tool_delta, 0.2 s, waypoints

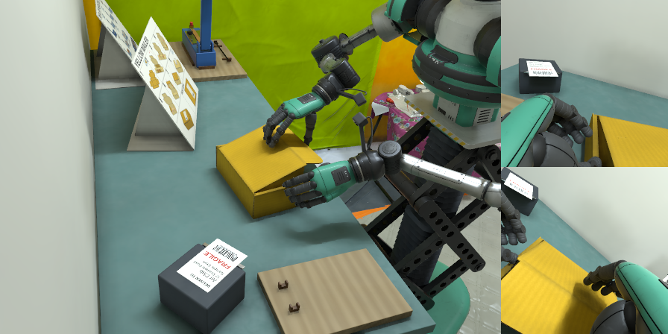R 123 577 968, -25 96 -12, -86 -28 -42, 95, tips 15 -9 123, 21 100 125, 4 101 125, -12 101 122, -28 101 104. L 126 602 825, -66 62 43, 65 17 74, 26, tips 17 -26 124, 21 -67 126, 4 -67 125, -12 -67 122, -28 -69 109. Base. Camera 689, 2 56 83, 100 -4 0

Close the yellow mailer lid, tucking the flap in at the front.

R500507501499500500487t500503501i500499500m500500500r500501500l500500500 L492503506500498500514t485514500m500500500r500500500l500500500
